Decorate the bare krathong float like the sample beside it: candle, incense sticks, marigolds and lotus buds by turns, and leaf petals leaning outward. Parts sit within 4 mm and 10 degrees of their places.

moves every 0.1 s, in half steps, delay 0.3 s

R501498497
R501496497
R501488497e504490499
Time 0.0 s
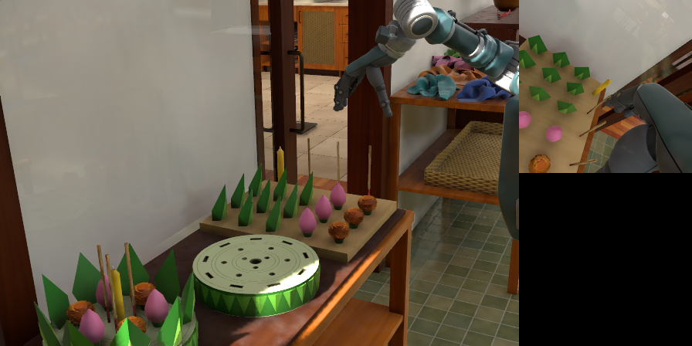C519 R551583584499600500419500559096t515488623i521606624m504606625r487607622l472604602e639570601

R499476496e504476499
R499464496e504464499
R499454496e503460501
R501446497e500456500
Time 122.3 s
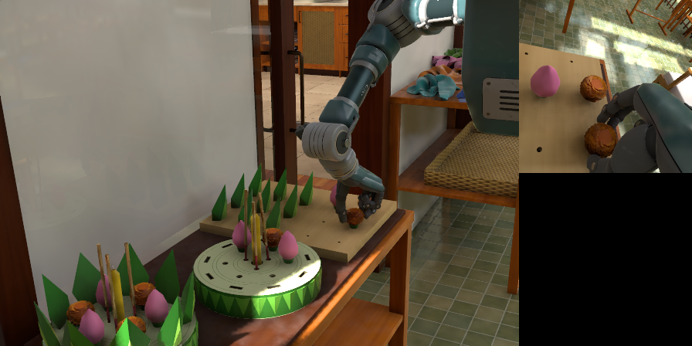C519 R544633560491598515586500551036t515521624i523572626m506572625r490540566l479539559e570536583

Rt501504499i500498499m500499499
R501496497t501506499i500498499r500500498l500500498
R501478497t501507499i500497499m500499499r500500497
R500452496l500500497
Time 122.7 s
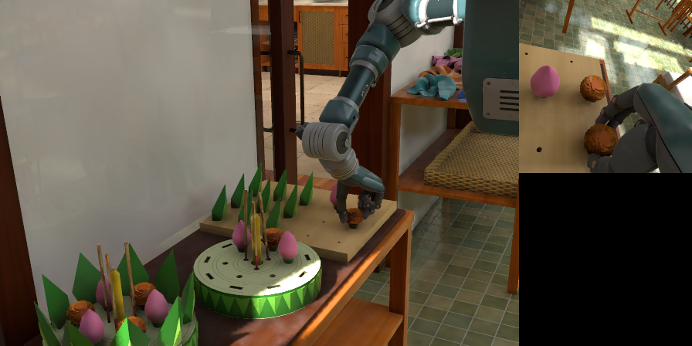C519 R544633560491598515586500551032t515521625i524568626m506569626r490540566l479539559e570536583

R492430484500502500500t500505499m500497499r500500497
R480418468500506500500r500501498l500501498
R461420444502510499500
R445426425502512499500
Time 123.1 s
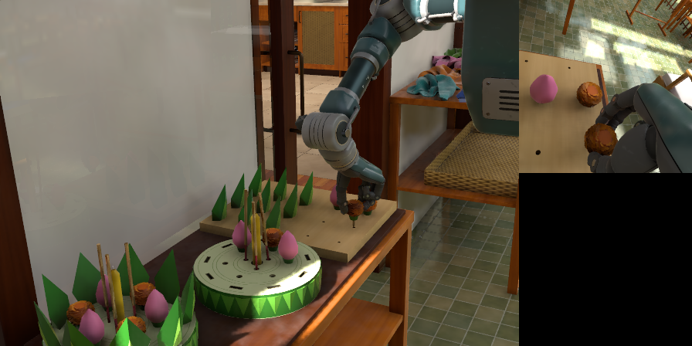C519 R543624559491598515586500551030t515523624i524568625m506569625r490540562l479540556e571531585

R437432413500514500500
R437434413500514500500
R440434414500514500500
R441434413500514500500
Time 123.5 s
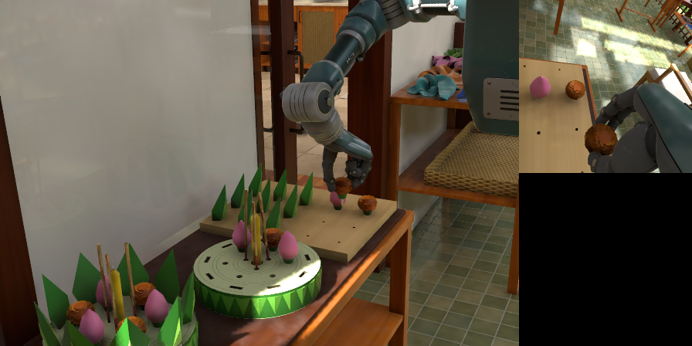C519 R533608545492598516590500544030t515524624i524568625m507569625r490541561l478541555e560526579

R439434412498514501500e423416417
R438436410498514501500e431412416
R434438408501516502500
R436452407500516500500
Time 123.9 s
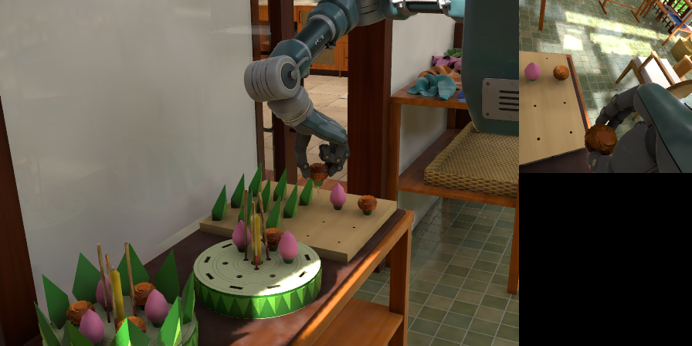C519 R518592525494598517594500533029t515524624i524567625m507568625r490541561l478541555e545518566

R432476408500514500500
R439510412500514500500e454558425
R457560436
R480600470500504500500
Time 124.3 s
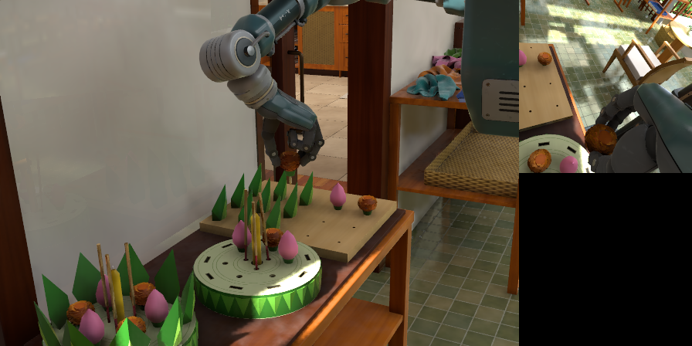C519 R506584508496598517597500523029t515524624i524567625m507568625r490541561l478541555e533512548

R496616493e506638490
R502608499499500503500e517642498
R505586502e518598496
R503554501e510548493
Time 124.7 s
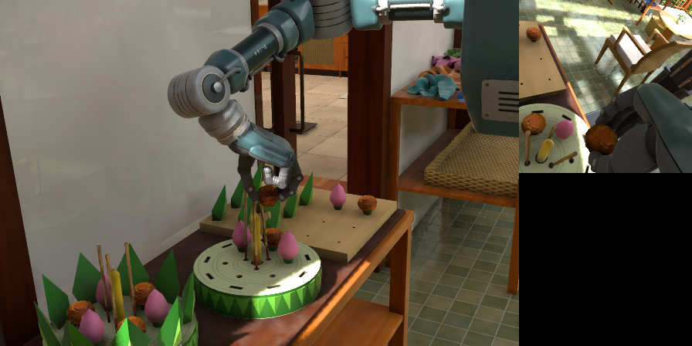C519 R500601499498598517598499519029t515524624i524567625m507568625r490541561l478541555e529533539

R504528498
hold
hold
hold
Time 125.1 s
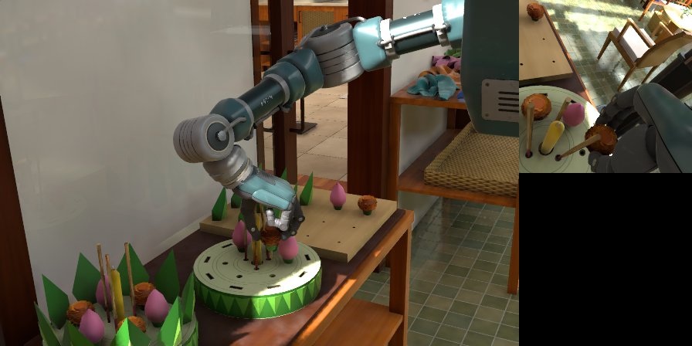C519 R500615499497599517598500519029t515524624i524567625m507568625r490541561l478541555e532547538

hold
R502500499
R503500501
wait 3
R502512499
